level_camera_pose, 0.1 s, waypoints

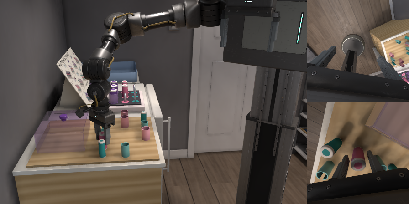R -200 570 1044, 0 100 0, -71 0 70, 48. L 240 142 767, 0 100 0, -85 0 53, 110. Base. Camera 622, 0 37 93, 100 0 0
R450642511500600500429500570048 L560536442500600500415500553110 B500500500

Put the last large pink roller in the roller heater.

R450643511500600500428500570003 L560535442
